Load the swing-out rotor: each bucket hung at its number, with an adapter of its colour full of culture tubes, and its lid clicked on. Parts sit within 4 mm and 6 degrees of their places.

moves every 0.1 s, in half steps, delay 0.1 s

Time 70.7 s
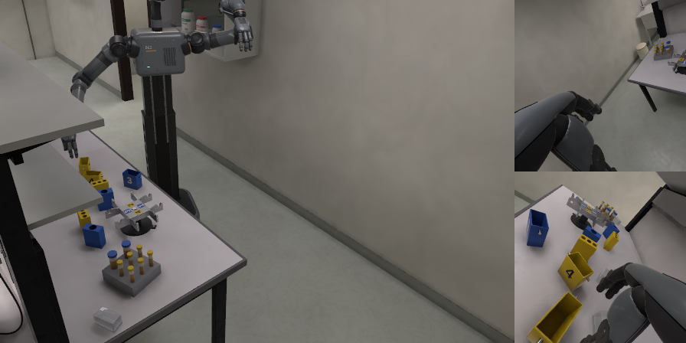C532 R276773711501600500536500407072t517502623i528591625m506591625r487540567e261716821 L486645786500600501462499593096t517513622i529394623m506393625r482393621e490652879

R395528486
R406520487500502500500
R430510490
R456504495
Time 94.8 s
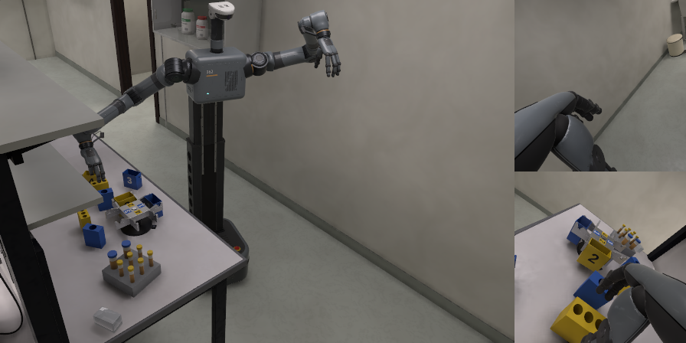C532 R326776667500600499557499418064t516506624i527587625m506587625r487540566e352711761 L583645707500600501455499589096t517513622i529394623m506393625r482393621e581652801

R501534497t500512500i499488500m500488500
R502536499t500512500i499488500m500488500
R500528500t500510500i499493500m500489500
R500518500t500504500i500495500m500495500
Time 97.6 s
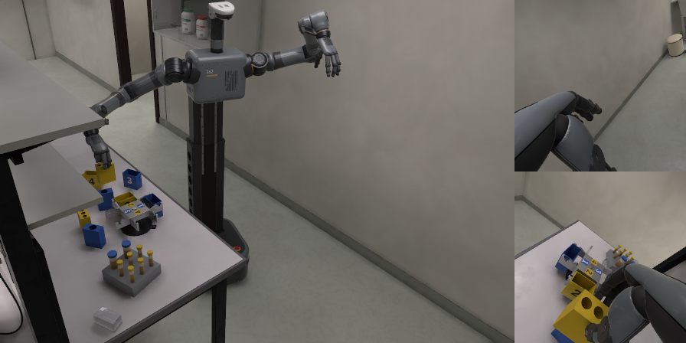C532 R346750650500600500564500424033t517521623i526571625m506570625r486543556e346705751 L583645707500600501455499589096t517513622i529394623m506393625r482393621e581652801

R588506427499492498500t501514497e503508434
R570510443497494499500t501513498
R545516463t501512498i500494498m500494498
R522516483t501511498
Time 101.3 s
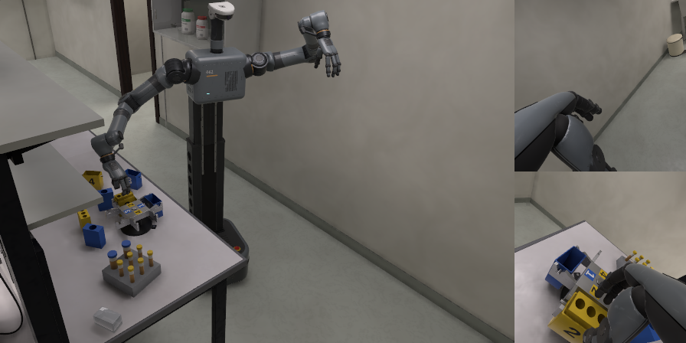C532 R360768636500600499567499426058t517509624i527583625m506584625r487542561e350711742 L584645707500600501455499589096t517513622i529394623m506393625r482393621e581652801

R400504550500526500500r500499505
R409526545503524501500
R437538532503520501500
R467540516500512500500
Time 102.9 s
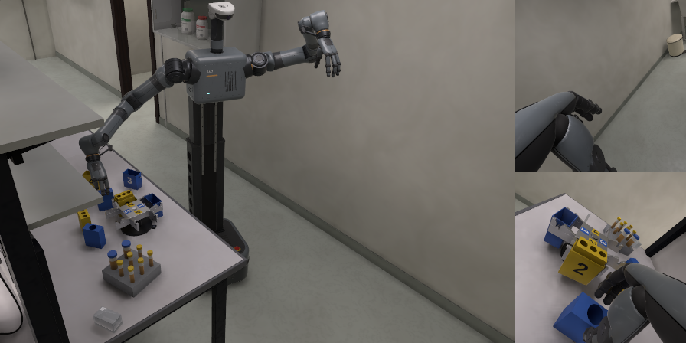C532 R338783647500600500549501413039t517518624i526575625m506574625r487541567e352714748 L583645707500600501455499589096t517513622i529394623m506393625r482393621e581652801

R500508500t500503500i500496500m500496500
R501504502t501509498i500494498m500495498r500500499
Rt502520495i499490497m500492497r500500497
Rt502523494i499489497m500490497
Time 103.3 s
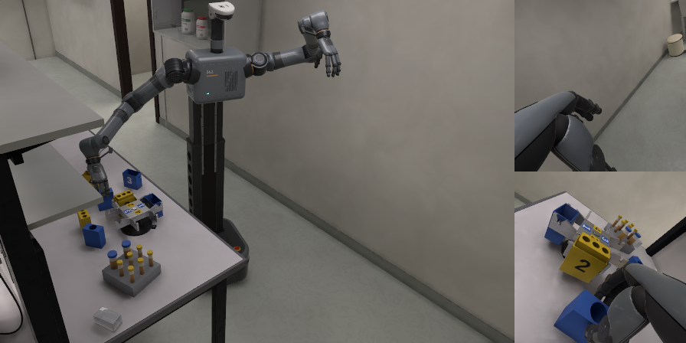C532 R338785647500600500549500413033t517521623i526571624m506571624r487541566e353715748 L584645707500600501455499589096t517513622i529394623m506393625r482393621e581652801

Rt502520495i499490498m500491497r500500497
Rt502518496m500492498r500500497
R500498500t502516496i499491498m500493498r500500497
R499482498500502500500t502515497r500500497
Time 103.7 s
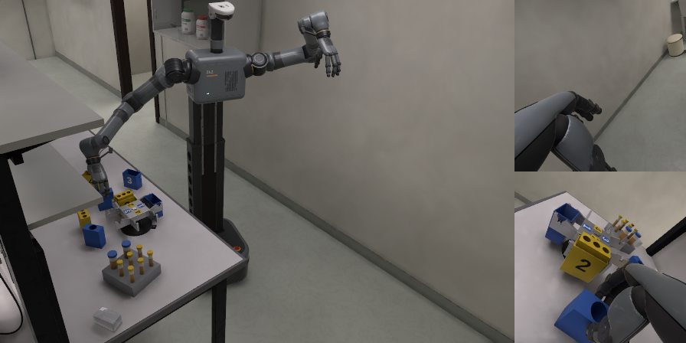C532 R338785647500600500549500413033t517521623i526571625m506571624r487541562e353715748 L583645707500600501455499589096t517513622i529394623m506393625r482393621e581652801

R501458497500506500500t501514497i499492498m500494498r500500497
R506422498500518500500
R512396498500534500500t501513497i499493498r500501497
R530384495500546500500
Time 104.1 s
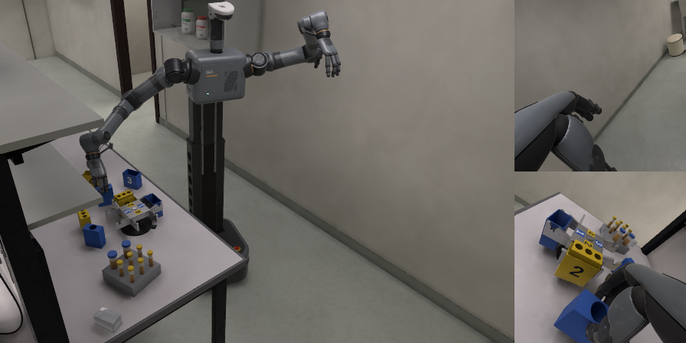C532 R339773647500600501539501408033t516521623i526571624m506571624r487541559e350711754 L583645707500600501455499589096t517513622i529394623m506393625r482393621e581652801

R549386489500554500500
R576406481500562500500t502515497r500501499
R597430474500566500500t502516497i499492499m500493498
R613458467500568500500e540558454
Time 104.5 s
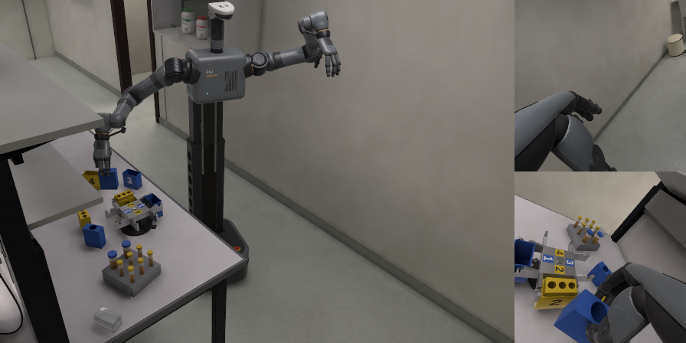C532 R352751644500600500498500400033t516521623i526571624m506571624r487542557e353714756 L583645708500600501455499589096t517513622i529394623m506393625r482393621e581652801

R623482464500570500500
R625498465500566500500
R624506468500562500500t501514497m500494498
R616514470498552501500t501513497i499493498
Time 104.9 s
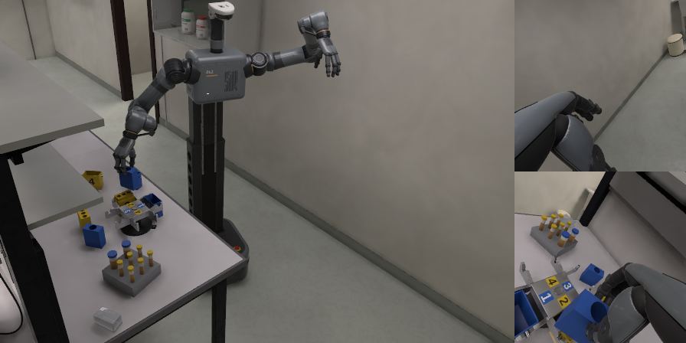C532 R378747637500600500449500414033t517521623i526571625m506571624r486542556e365727738 L583645707500600501455499589096t517513622i529394623m506393625r482393621e581652801

R603522474498540501500m500495498
R571528484500526500500t501512498
R536528493500514500500t502514498
R512518498500506500500t502515497i499492499m500494499
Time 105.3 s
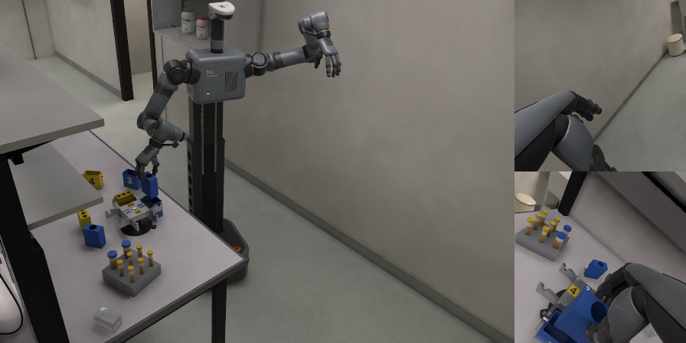C532 R398753632499600499427499431033t516521623i526570624m506571624r486542556e377732727 L584645707500600501455499589096t517513622i529394623m506393625r482393621e581652801

Rt502516496m500493498
hold
R498500501t501514497m500494498
Rt501512498i499492498
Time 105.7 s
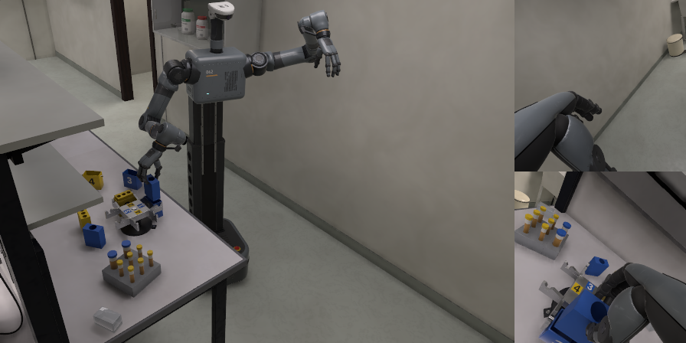C532 R398754632499600499427499432033t517522623i526571625m506571624r486542556e377732727 L583645707500600501455499589096t517513622i529394623m506393625r482393621e581652801

R501504502i500493498
R499508503500498500500
R497514503m500495499
R497518503t502514497
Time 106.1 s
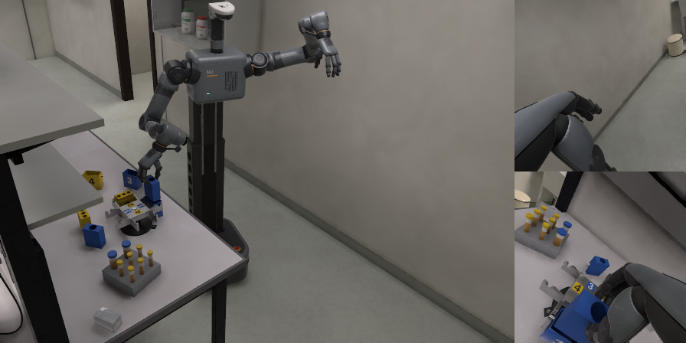C532 R398755632499600499427499431033t516521623i526571625m506571624r486542556e377733728 L584645707500600501455499589096t517513622i529394623m506393625r482393621e581652801

R501520502
R502520499t502516497i499491499m500492498
R500532500e496500508
R500544500e495500510
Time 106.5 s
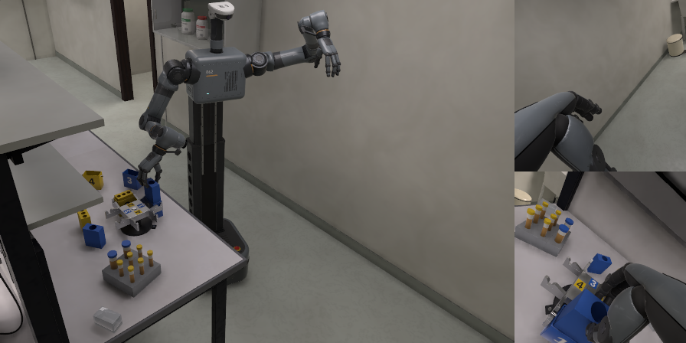C532 R398762633499600499427499431033t517521623i526571625m506571625r486542556e377733730 L583645707500600501455499589096t517513622i529394623m506393625r482393621e581652801

R500548500t501514497
R498548501t501513498i499492498m500494498
R499550503t501511498i500493498m500495498
R501548502t501510498i500494498
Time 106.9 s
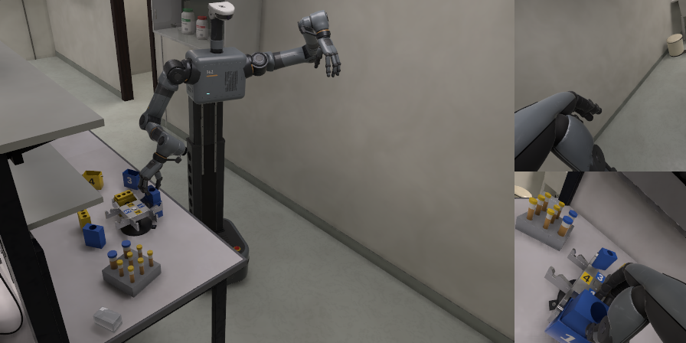C532 R398771633499600499427499431033t517521623i526570625m506571625r486542556e377734732 L583645707500600501455499589096t517513622i529394623m506393625r482393621e581652801

R500532500i500495499m500496499
R500516500t501512498i500494499
R500506500t501514498i500493499m500494499
Rm500494498
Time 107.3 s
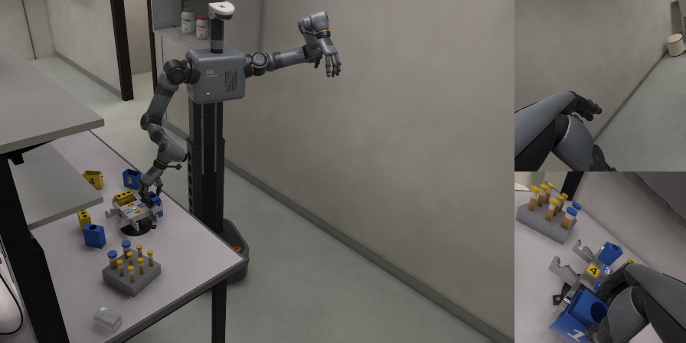C532 R398777633499600499427499431033t516521623i526570625m506571625r486542556e378734733 L584645707500600501455499589096t517513622i529394623m506393625r482393621e581652801

hold
Rt501512497
R501504502t501509499i500495499m500496499
Rt500503500i500498500m500499500
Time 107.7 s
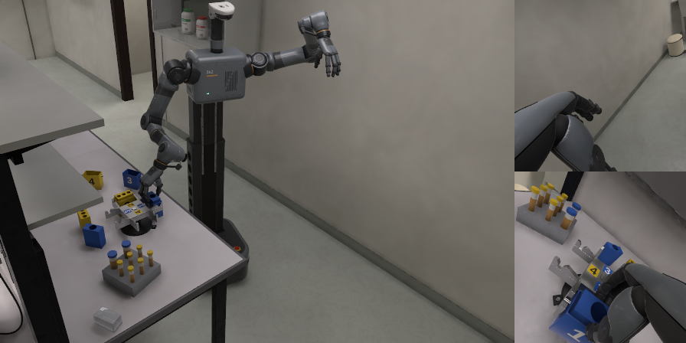C532 R398777633499600499427499431033t516521623i526570625m506571624r486542556e378734733 L583645707500600501455499589096t517513622i529394623m506393625r482393621e581652801

R501506502t500499500i500501500m500501500
R500504500t500499500i500502500
R500500500t500499500i500502500m500502500
R500484500t500498500i500502500m500503500
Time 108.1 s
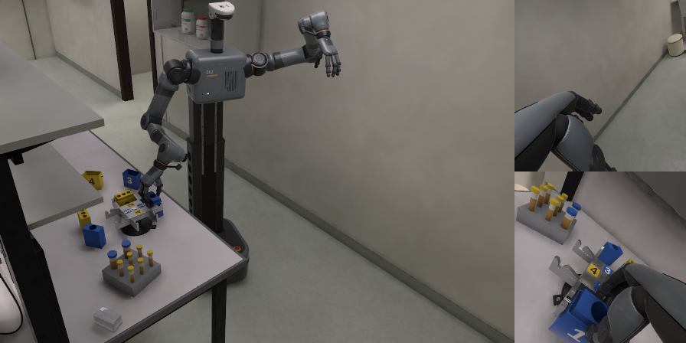C532 R398777633499600499427499431037t516519624i526572625m506572624r486542556e378734733 L584645707500600501455499589096t517513622i529394623m506393625r482393621e581652801

R495466504t500495500i501507500m500506501r500499502
R467458521500494500500t500490500i501511500m500511501r500499505e465486523
R435462541500488500500t501486500i501514499m500514500r500499505e443474553
R411472557499482498500i501512500m500512500r500499506e435462581
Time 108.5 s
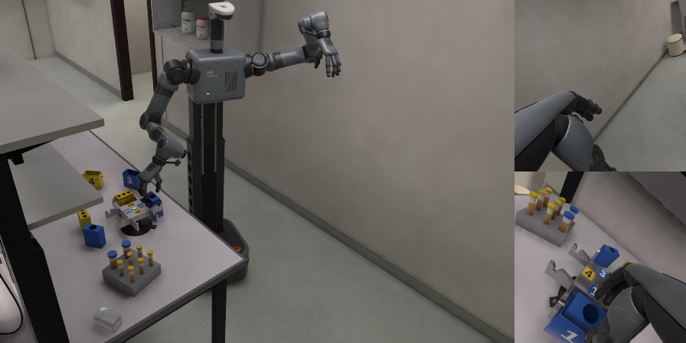C532 R391770637499600499431499428058t516509624i527584625m506584625r487541561e371731738 L584645707499600501455499589096t517513622i529394623m506393625r482393621e581652801

R397482565499478498500i501507500r500499505e435450600
R392490569500474500500m500503500r500499504
R393494567500472500500t500499500
R395498566500470500500r500500501
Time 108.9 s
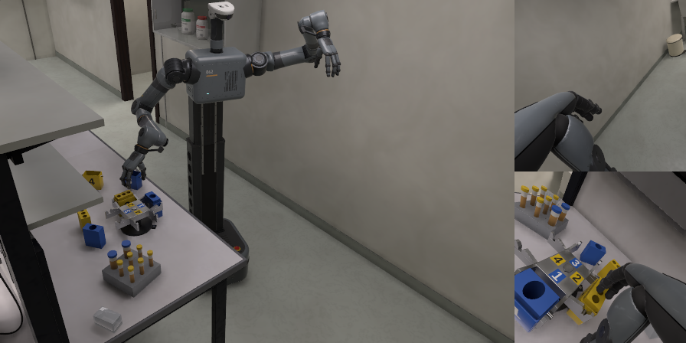C532 R371767650500600499444499417071t517503624i528591625m506591625r487540566e358718761 L583645707500600501455499589096t517513622i529394623m506393625r482393621e581652801

R395498566501468502500e460412588
R395500566501468502500e469412577
R395500568500468500500e494438569
R394502569500468500500e512464559
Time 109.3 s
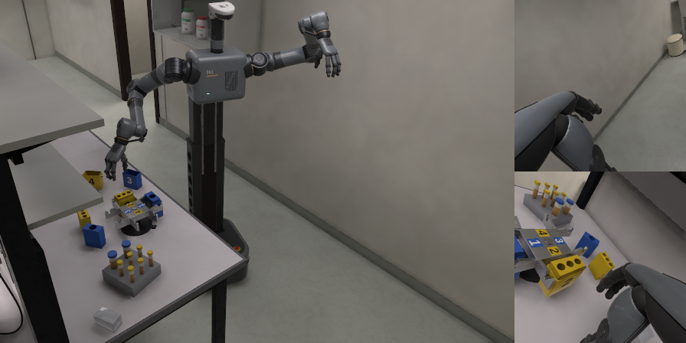C532 R348767665500600500466500406072t517503624i528591625m506591625r487540566e353701778 L584645707499600501455499589096t517513622i529394623m506393625r482393621e581652801

R394506569500470500500e511474543
R395512568500472500500e508482527
R397518565500474500500e510502514
R407528558500478500500e516528499
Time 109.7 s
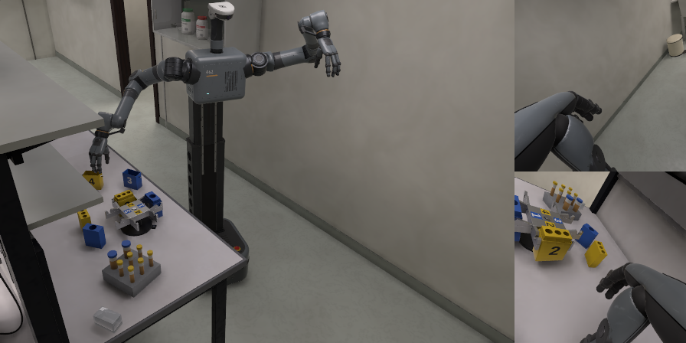C532 R321769681500600499489499401072t517503624i528591625m506591625r487540566e355698785 L584645707500600501455499589096t517513622i529394623m506393625r482393621e581652801

R423536549500480500500e519546486
R452538534502486499500e519548480
R478536517502492499500e519542481
R494520506e511524488
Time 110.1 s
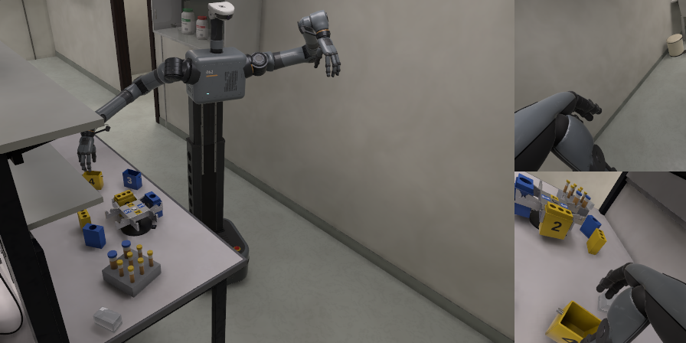C532 R309776689501600499499499400072t517503624i528591625m506591625r487540566e359708782 L583645707500600501455499589096t517513622i529394623m506393625r482393621e581652801

R501506502
hold
hold
R503514497501500502500t500502500i500499500m500497500
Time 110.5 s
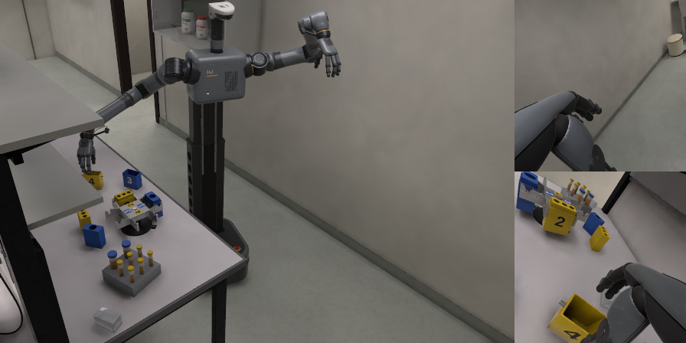C532 R309778689500600500500500400072t517503624i528591625m506591625r487540566e360709781 L584645707500600501455499589096t517513622i529394623m506393625r482393621e581652801

R506530494499500503500t500508500i499493500m500492500
R505540496t500511500i499490500m500488500
R501542497t500511500i499490500m500488500
R500532500t500510500i499489500m500494500
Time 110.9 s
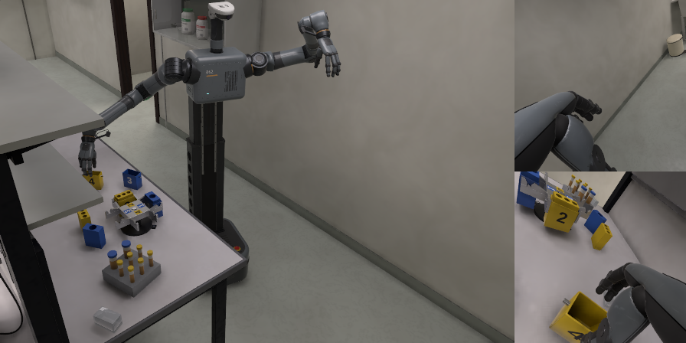C532 R310784688499600499500499400054t517511624i527583625m506581625r487540566e361712779 L583645707500600501455499589096t517513622i529394623m506393625r482393621e581652801

R500520500t500503500i500495500m500495500
Rt500498500m500499500
R500504500t500509499i500496499m500494499r500500499
Rt501520496i499490498m500489497r500500497
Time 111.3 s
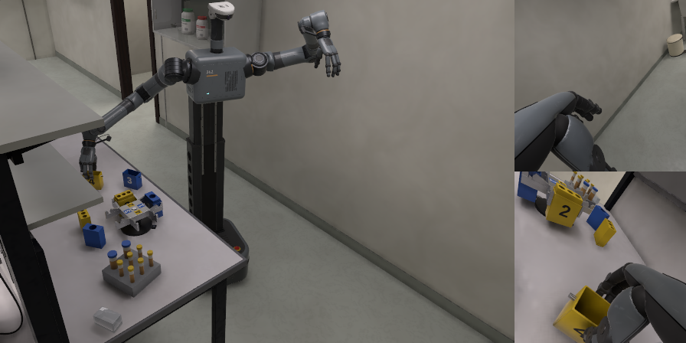C532 R310788688499600499500499400043t517516624i526576625m506575625r487540566e361713778 L583645707500600501455499589096t517513622i529394623m506393625r482393621e581652801

Rt502526494i499487497m500486495
Rt502522495i499489498m500489496r500500497
Ri499488498m500487497r500500497
R500496500t501517497i499490499m500489498r500500497
R501480502t501516498i499491499m500490498r500500497
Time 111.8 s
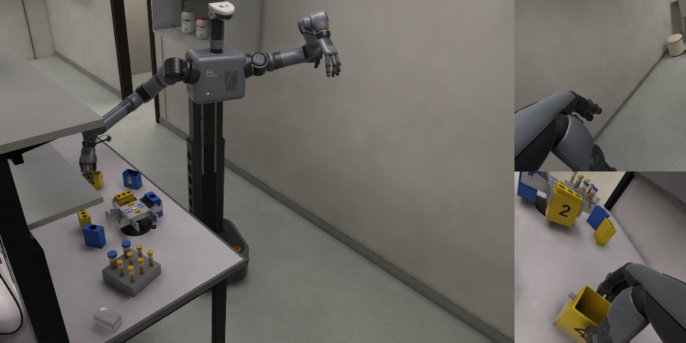C532 R310788688499600499500499400040t517517623i526574625m506574625r487540562e361713778 L583645707500600501455499589096t517513622i529394623m506393625r482393621e581652801

R502458499501498502500t501514498i499493499m500491498r500500497
R510426491501494502500t501512498i500494499m500493498r500501497
R523402478500490500500t501510498i500496499m500495498e493482513
R540400460499486498500t501508499i500497499m500495499r500501499e496496499
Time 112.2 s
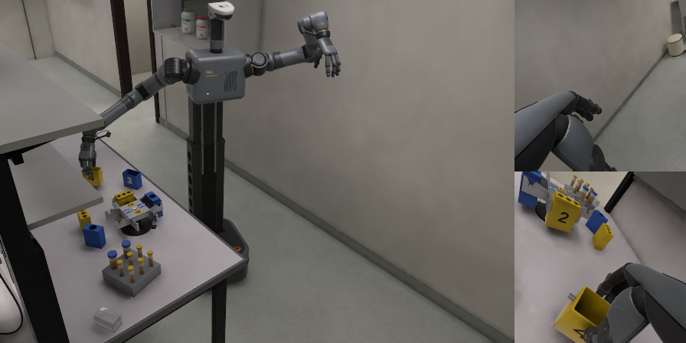C532 R311777687498600499503499400041t517516624i526574625m506574625r487541558e360709781 L583645707500600501455499589096t517513622i529394623m506393625r482393621e581652801

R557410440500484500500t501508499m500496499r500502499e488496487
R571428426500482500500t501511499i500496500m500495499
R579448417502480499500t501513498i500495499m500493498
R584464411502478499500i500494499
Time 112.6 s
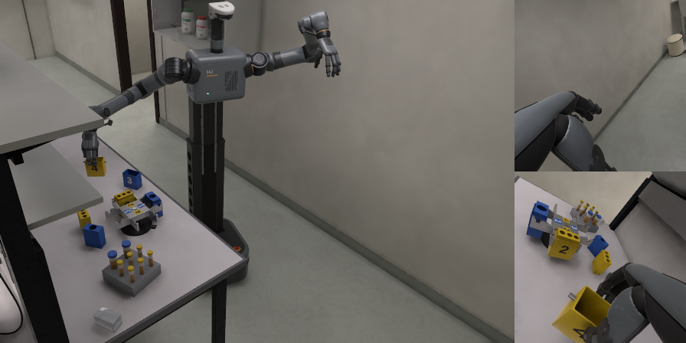C532 R325759674499600499516499401042t517516623i526574625m506574625r486543556e356708776 L583645707500600501455499589096t517513622i529394623m506393625r482393621e581652801

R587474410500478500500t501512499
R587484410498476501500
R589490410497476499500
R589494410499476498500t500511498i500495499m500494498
